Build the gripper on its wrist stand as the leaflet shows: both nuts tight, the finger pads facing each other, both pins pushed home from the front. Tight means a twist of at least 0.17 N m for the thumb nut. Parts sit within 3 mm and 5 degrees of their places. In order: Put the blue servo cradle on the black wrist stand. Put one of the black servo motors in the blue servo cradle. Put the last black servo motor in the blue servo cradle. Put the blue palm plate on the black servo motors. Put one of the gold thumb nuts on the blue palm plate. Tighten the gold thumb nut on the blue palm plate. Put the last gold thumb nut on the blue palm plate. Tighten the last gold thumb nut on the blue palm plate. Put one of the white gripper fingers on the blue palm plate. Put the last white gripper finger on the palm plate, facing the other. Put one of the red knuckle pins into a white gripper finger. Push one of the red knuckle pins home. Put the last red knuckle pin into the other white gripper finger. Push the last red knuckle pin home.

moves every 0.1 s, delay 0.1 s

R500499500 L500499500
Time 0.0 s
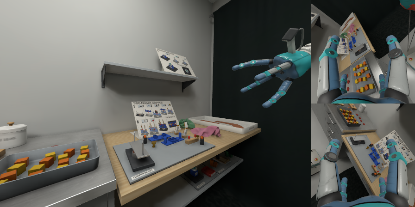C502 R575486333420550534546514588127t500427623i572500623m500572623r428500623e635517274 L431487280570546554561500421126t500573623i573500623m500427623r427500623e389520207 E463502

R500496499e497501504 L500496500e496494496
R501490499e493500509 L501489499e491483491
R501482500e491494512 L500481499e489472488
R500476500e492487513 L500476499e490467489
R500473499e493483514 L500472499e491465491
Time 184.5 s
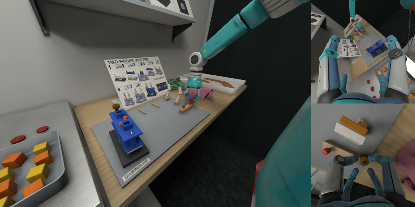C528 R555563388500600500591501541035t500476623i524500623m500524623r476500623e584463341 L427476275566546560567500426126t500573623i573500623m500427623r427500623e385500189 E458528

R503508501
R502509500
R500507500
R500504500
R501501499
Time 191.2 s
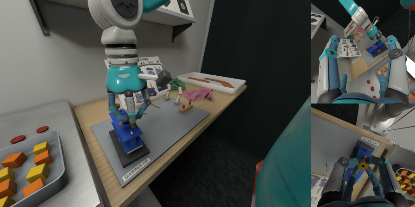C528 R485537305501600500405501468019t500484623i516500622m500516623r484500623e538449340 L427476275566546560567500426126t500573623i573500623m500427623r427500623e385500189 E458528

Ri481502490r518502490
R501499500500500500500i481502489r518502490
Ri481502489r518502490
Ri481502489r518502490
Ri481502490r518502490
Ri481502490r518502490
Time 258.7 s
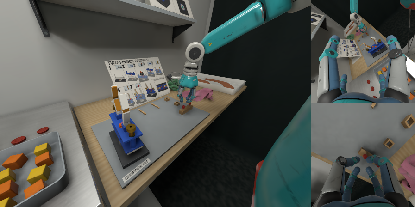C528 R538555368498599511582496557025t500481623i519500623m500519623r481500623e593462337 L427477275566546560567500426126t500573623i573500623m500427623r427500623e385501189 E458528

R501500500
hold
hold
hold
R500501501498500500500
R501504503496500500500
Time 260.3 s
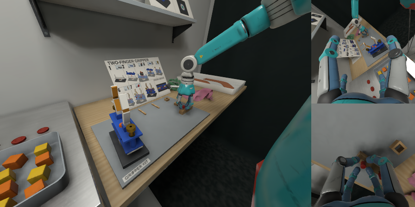C528 R539566371500600500582500557025t500481623i519500623m500519623r481500623e588470340 L427477275566546560567500426126t500573623i573500623m500427623r427500623e385501189 E458528

R501499500t500504500i496500500m500496500r504500500
Ri495500500m500495500r505500500
Rt500505500r505500500
Rt500505500i495500500m500495500r505500500
Rt500505500i495500500m500495500r505500500
Rt500505500i495500500m500495500r505500500
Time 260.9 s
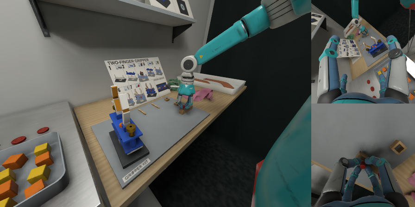C528 R539567372500600500582500557015t500486623i515500623m500514623r486500623e588470340 L427477275566546560567500426126t500573623i573500623m500427623r427500623e385501189 E458528

Rt500505500i495500500m500494500r506500500
Rt500501500i498500499m500497499r503500499
Rt500507495i489500493m500488493r512500493
Rt500513491i480500487m500480486r520500486
Rt500517488i476500483m500475482r524500482
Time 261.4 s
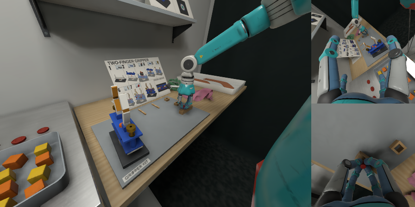C528 R539566372500600500582500557010t500489624i511500624m500511624r489500624e588470340 L427477275566546560567500426126t500573623i573500623m500427623r427500623e385501189 E458528

R500495499t500516490i477500485m500477484r523500484
R500491499
R501486500
R501481499
R500479499
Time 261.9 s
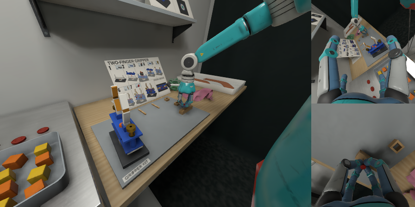C528 R539563372500600500582500557007t500490622i510500622m500510623r490500623e589468339 L427477275566546560567500426126t500573623i573500623m500427623r427500623e385501189 E458528

R500480500
R500484500
R501489499
hold
hold
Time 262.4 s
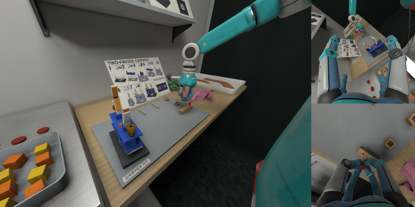C528 R539555371500600500582500557007t500490622i510500622m500510623r490500623e591464338 L427477275566546560567500426126t500573623i573500623m500427623r427500623e385501189 E458528

hold
hold
hold
R498498498500499502500
R495497496499498506500
R490497492498496510500
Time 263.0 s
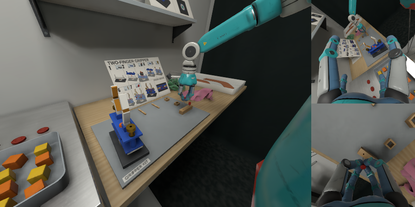C528 R538554371498600500582502557007t500490622i510500622m500510623r490500623e591464338 L427477275566546560567500426126t500573623i573500623m500427623r427500623e385501189 E458528

R486497489497494514500
R481496486495492519500
R477496484495491523500
R476496483495491524500
R476496483494491524500
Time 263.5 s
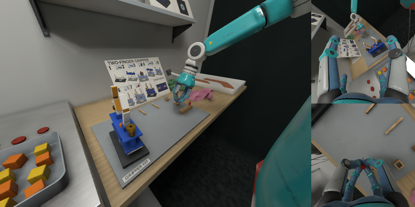C528 R528553364466593490568532566007t500490622i510500622m500510623r490500623e596464336 L427477275566546560567500426126t500573623i573500623m500427623r427500623e385501189 E458528

R476495483495491524500
R475495483495490524500e501517500
R475496483495490525500
R475496483495491525500
R475496483495491525500
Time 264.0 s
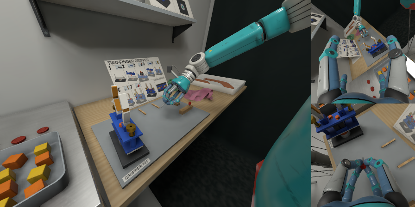C528 R513551354432568472534562571007t500490622i510500622m500510623r490500623e598473335 L427477275566546560567500426126t500573623i573500623m500427623r427500623e385500189 E458528

R475495484495490524500
R476496484495491524500
R476496484495491524500
R476497484495491524500
R475497484496492523500
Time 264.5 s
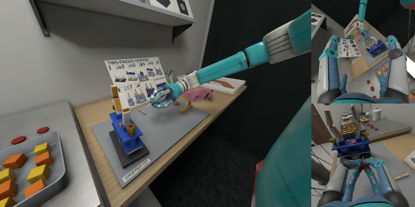C528 R498549345417530453490574566007t500490622i510500622m500510623r490500623e594493334 L427477275566546560567500426126t500573623i573500623m500427623r427500623e385500189 E458528

R476498484496493519500
R478500485497494515500
R482501487498496510500e482527491
R486502489499498506500e488523490
R491502492e492513495
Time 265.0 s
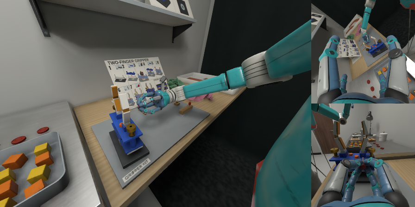C528 R486549337418502443461571559007t500490622i510500622m500510623r490500623e582512330 L427477275566546560567500426126t500573623i573500623m500427623r427500623e385500189 E458528

R494501496e496505498
R497500498
hold
hold
hold
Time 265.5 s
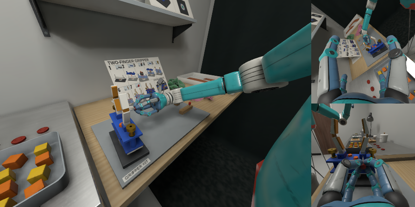C528 R484550335418501443460571559007t500490622i510500622m500510623r490500623e580515329 L427477275566546560567500426126t500573623i573500623m500427623r427500623e385500189 E458528

hold
R500499499
hold
R499500498
R497500497
R497501496
R497501496m501477484r522499486
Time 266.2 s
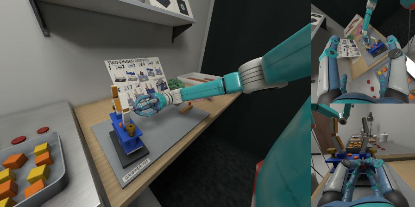C528 R483550335418501443460571559007t500490622i510500622m500510623r490500623e580516329 L427477275566546560567500426126t500573623i573500623m500427623r427500623e385500189 E458528

R497501496
R497500496
R497499496
R497499497
R496499497
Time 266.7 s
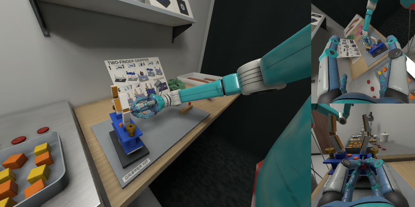C528 R481551333418501443460571559007t500490622i510500622m500510623r490500623e579517328 L427477275566546560567500426126t500573623i573500623m500427623r427500623e385500189 E458528

R496499497
R496499496
R497499496
R497499497
R498499498
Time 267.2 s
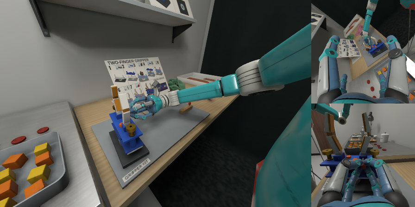C528 R479551332418501443460571559007t500490622i510500622m500510623r490500623e578518328 L427477275566546560567500426126t500573623i573500623m500427623r427500623e385500189 E458528

R498499498
hold
hold
Rt500512494i483499490m501482489r517499490
Rt500504498i494500497m500493497r506500497
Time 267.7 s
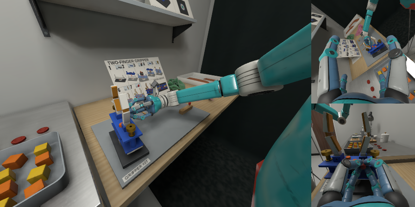C528 R478551331418501443460571559007t500490622i510500622m500510623r490500623e577518328 L427477275566546560567500426126t500573623i573500623m500427623r427500623e385500189 E458528

Rt500499500i501500500m500501500r499500500
Rt500498500i502500500m500502500r498500500
R500499499t500497500i503500500m500503500r497500500
Rt500496500i504500500m500504500r496500500
Rt500495500i505500500m500506500r494500500
Rt500497500m500507500r494500500
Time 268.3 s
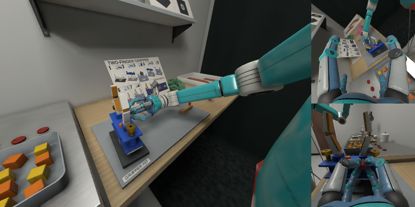C528 R478551331418501443460571559014t500486623i514500623m500513623r487500623e577518328 L427477275566546560567500426126t500573623i573500623m500427623r427500623e385501189 E458528

Rt500498500m500506500r496500500
Rm500503500
hold
R502499500m500501501
R504499502m500500501
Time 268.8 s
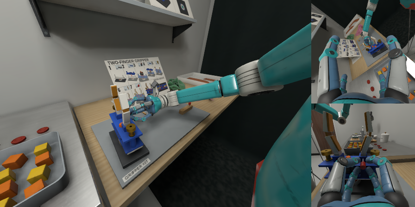C528 R478551331418501443460571559023t500482623i518500623m500519623r482500623e577518328 L427477275566546560567500426126t500573623i573500623m500427623r427500623e385500189 E458528

R507499504
R508499504m500499500
R507499504m500499500
R505499503
hold
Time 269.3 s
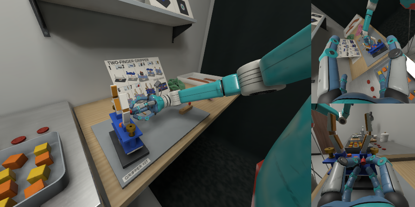C528 R481552333418501443460571559023t500482623i518500623m500519623r482500623e578517328 L427477275566546560567500426126t500573623i573500623m500427623r427500623e385500189 E458528

hold
Rt500504500i496500500m500495500r504500500
Rm500494500
Rt500505500i496500500r504500500
Rt500505500i495500500m500494499r505500500
Rt500505500i495500500m500494499r505500500
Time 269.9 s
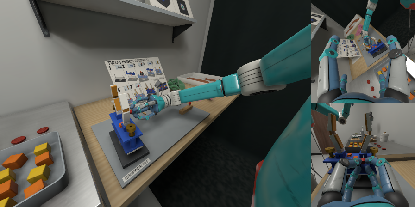C528 R482552333418501443460571559015t500486623i515500623m500514624r485500623e579517328 L427477275566546560567500426126t500573623i573500623m500427623r427500623e385500189 E458528

Rt500505500i495500500m500494500r505500500
Rt500505500i495500500m500495500r505500500
Rt500505500i495500500m500495500r505500500
Rt500505500i495500500m500495500r505500500
Ri494500499r506500499
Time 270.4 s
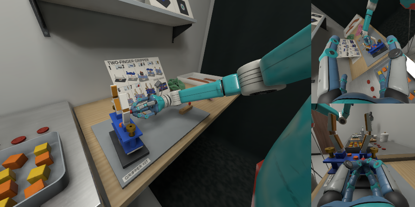C528 R481552333418501443460571559002t500493624i509500624m500508624r490500624e579517328 L427477275566546560567500426126t500573623i573500623m500427623r427500623e385500189 E458528

Rt500503499i495500498m500495498r505500498
Rt500506497i491500496m500491496r509500496
Rt500512493i482500490m500483490r517500490
Rt500518488i475500482m500475482r525500483
Rt500519487i473500480m500473480r527500481
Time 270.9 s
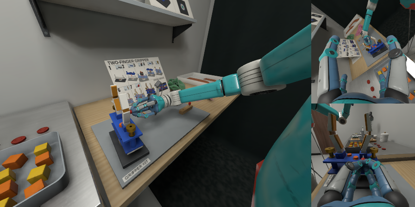C528 R481552333418501443460571559000t500494624i508500624m500506624r492500624e579517328 L427477275566546560567500426126t500573623i573500623m500427623r427500623e385500189 E458528

Rt500517489i475500482m500475482r524500483
R499498499t500516490i477500484m500477484r522500484
R498498497t500517489i476500483m500476482r523500483
R497497496i475500482m500475481r525500482
R497497497t500518488i474500481m500474481
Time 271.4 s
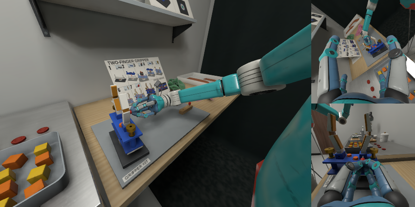C528 R481551333418501443460571559000t500495623i507500624m500505624r493500624e578517328 L427477275566546560567500426126t500573623i573500623m500427623r427500623e385500189 E458528

R496497497r525500482
R496498497
R497499497
R497499497
R496499496m500475481
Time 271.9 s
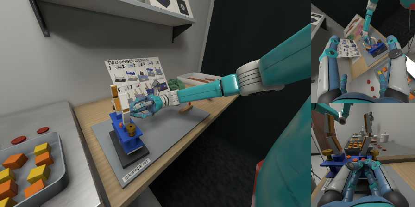C528 R479551332418501443460571559000t500495623i507500624m500505624r493500624e578518328 L427477275566546560567500426126t500573623i573500623m500427623r427500623e385500189 E458528

R496499496m500474481
R501499499t500515490i478500485m500478485r522500485
Rt500508495i488500493m500488493r511500493
Rt500504497i494500496m500494496r506500496
Rr506500496
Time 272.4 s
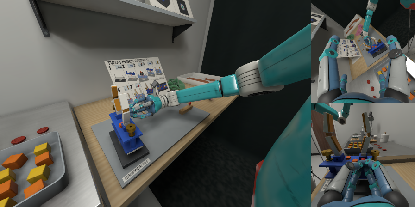C528 R478551331418501443460571559000t500495624i507500624m500505624r493500624e577518328 L427477275566546560567500426126t500573623i573500623m500427623r427500623e385500189 E458528

R500498499
Ri493500496
Rr506500497
hold
Rt500504498
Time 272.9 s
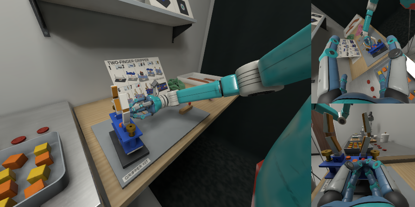C528 R478551331418501443460571559000t500494623i508500624m500506624r492500624e577518328 L427477275566546560567500426126t500573623i573500623m500427623r427500623e385500189 E458528

hold
Rm500494497
R500499499
R499499499
R499498498
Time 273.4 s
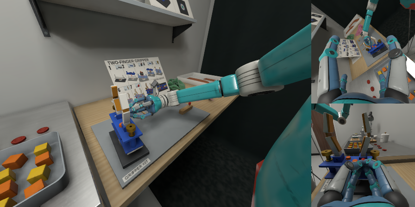C528 R478551331418501443460571559000t500494623i508500624m500506624r492500624e577518328 L427477275566546560567500426126t500573623i573500623m500427623r427500623e385500189 E458528

Ri494500497
hold
R499497498
hold
R499497498
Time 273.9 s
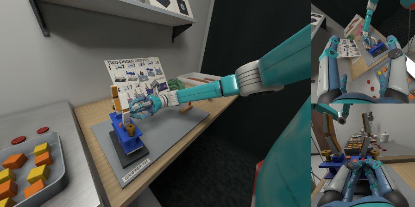C528 R478551331418502443461571559000t500494623i508500624m500506624r492500624e577518328 L427477275566546560567500426126t500573623i573500623m500427623r427500623e385501189 E458528

R499497499r506500497
hold
hold
R500498498
R499498497
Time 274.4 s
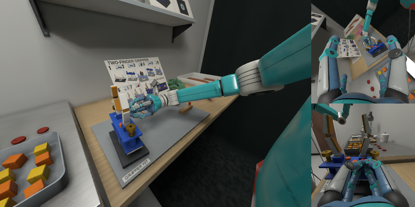C528 R478550331418502443461571559000t500494623i508500624m500506624r492500624e577518328 L427477275566546560567500426126t500573623i573500623m500427623r427500623e385500189 E458528

R497498497
R495498496m500495497
R494498494m500495497
R494497494t500504497r505500497
R501498499
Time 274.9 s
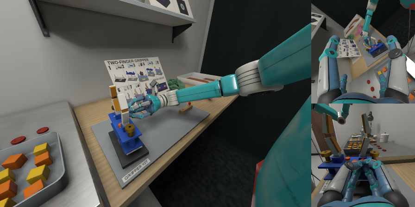C528 R477550330418502443461570559000t500494623i508500624m500505623r492500624e577518328 L427477275566546560567500426126t500573623i573500623m500427623r427500623e385500188 E458528

hold
hold
hold
Ri494500496
hold
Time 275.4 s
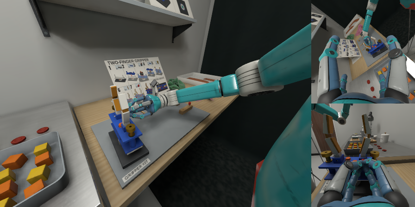C528 R477550331418501443460571559000t500494623i508500624m500505623r491500623e577518328 L427477275566546560567500426126t500573623i573500623m500427623r427500623e385500189 E458528

hold
hold
R503498501i495500497m500496497
R507498503
R515499508501501497500
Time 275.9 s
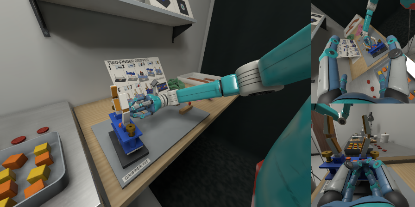C528 R478550331418501443460571559000t500494623i509500623m500506623r491500623e578518328 L427477275566546560567500426126t500573623i573500623m500427623r427500623e385500189 E458528

R522500514503501494500
R529500519507502489500t500499499i499500498m500500499r501500498
R535500523510503484500t500491500i508500500m500509501r492500500
R540500525512504479500t500485500i513500500m500515501r487500500
R542501526514505475500i513500501m500515501r488500501e528449509
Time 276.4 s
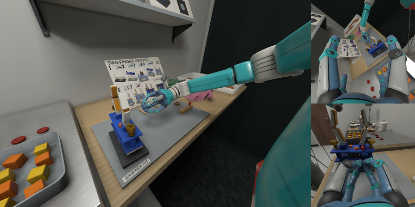C528 R493551341418525448477569568006t500490622i512500622m500509622r489500623e588508331 L427477275566546560567500426126t500573623i573500623m500427623r427500623e385501189 E458528

R543501527515505474500i508500501e522447508
R543501528515506474500t500498500m500505500r497500500
R542502528515506473500m500501500
R542502528515505473500i499500500
R543502529516505473500m500499500r501500500
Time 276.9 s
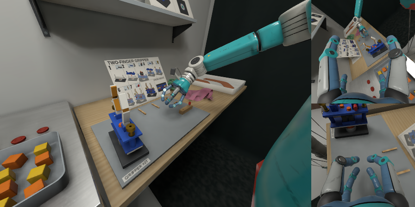C528 R518553358439573470516548586029t500480623i521500623m500521623r479500623e599481334 L427477275566546560567500426126t500573623i573500623m500427623r427500623e385500189 E458528

R543503529516506473500
R542503528515506473500i499500500m500499500
R541503527515505474500
R536502525514505477500t500501501i499500500m500499500r501500500
R530501521512504481500
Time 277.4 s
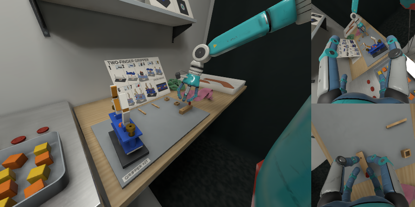C528 R541556374480598500540508591027t500480623i520500623m500520623r480500623e600468334 L427477275566546560567500426126t500573623i573500623m500427623r427500623e385500189 E458528

R522501515508503486500
R514500509505502491500
R507500504503501495500
hold
hold
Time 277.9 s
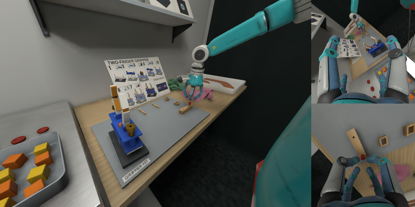C528 R550556381499599512543490590026t500481624i520500623m500520623r481500623e599468334 L427477275566546560567500426126t500573623i573500623m500427623r427500623e385500189 E458528

hold
hold
R501501500498500500500
R501504501496500500500
R501508501495500500500
R501510502494500500500
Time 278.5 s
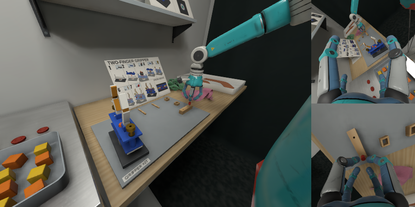C528 R550558381499600508543493590026t500481624i520500623m500520623r481500623e598469335 L427477275566546560567500426126t500573623i573500623m500427623r427500623e385500189 E458528

R500512501495500500500
R500512501496500500500
R501511500497500500500
R501508500
R500505500
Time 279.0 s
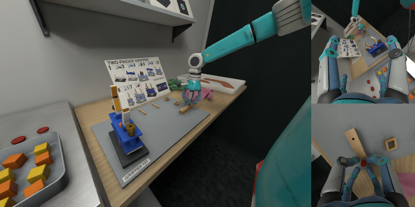C528 R551565381500600500543500590026t500481624i520500623m500520623r481500623e594475337 L427477275566546560567500426126t500573623i573500623m500427623r427500623e385500189 E458528

R501502500
hold
hold
R500499499t500505500i495500500m500496500r504500500
Rt500506500r505500500
Rt500506500i494500500m500495500r505500500
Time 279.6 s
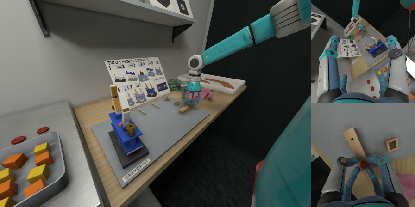C528 R551566382500600500543500590025t500481624i519500623m500519623r481500623e594476337 L427477275566546560567500426126t500573623i573500623m500427623r427500623e385500189 E458528

Rt500506500i494500500m500495500r505500500
Rt500506500i494500500m500495500r505500500
Rt500506500i494500500m500495500r505500500
Rt500503500i494500500m500495500r506500500
Rt500503499i496500499m500497499r503500499
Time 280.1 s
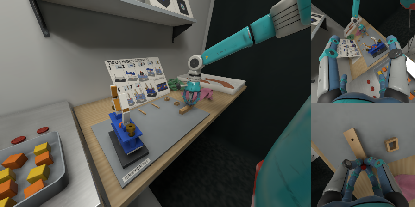C528 R551566382500600500543500590011t500490624i512500624m500514624r488500624e594476337 L427477275566546560567500426126t500573623i573500623m500427623r427500623e385500189 E458528

Rt500509494i488500492m500488493r511500493
Rt500515490i479500486m500480487r520500487
Rt500519488i474500482m500475483r524500483
R501495500t500517489i475500483
R501491500
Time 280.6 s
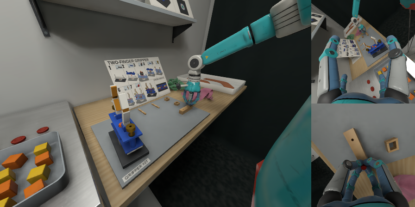C528 R551566381500600500543500590007t500492623i510500623m500512623r490500623e594476337 L427477275566546560567500426126t500573623i573500623m500427623r427500623e385500189 E458528

R501485500i476500483
R501481500r522500485
R501479499
R500480499
R500484500
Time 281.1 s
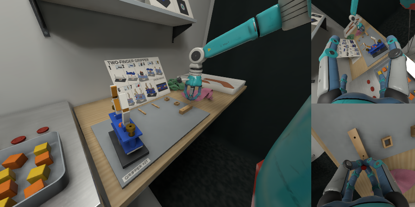C528 R551558382500600500544500590007t500492623i510500623m500512623r490500623e596472336 L427477275566546560567500426126t500573623i573500623m500427623r427500623e385500189 E458528

R500489500e499492500
R501494500
hold
hold
R500499499
hold
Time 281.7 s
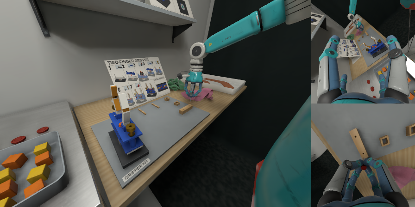C528 R551554382500600500543500590007t500492623i510500623m500512623r490500623e596468336 L427477275566546560567500426126t500573623i573500623m500427623r427500623e385500189 E458528

hold
hold
R498498496499500503500
R494498491497499506500
R488497484495498510500
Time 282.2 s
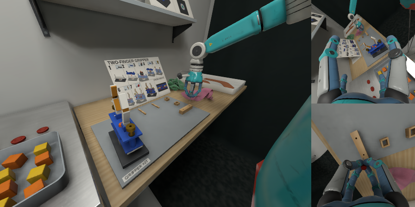C528 R550554380497600499543503590007t500492623i510500623m500512623r490500623e597468336 L427477275566546560567500426126t500573623i573500623m500427623r427500623e385500189 E458528

R482496478493498515500
R477495472490497520500
R473495467489496523500
R472495465488497524500
R472496465488497524500
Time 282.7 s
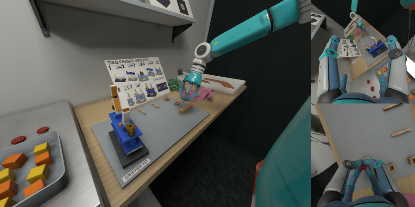C528 R537552366465592482533531589007t500492623i510500623m500512623r490500623e601468333 L427477275566546560567500426126t500573623i573500623m500427623r427500623e385500189 E458528

R471496465488497525500
R471495466488497525500
R471495466488497524500
R471496466488497524500
R471496465488497525500
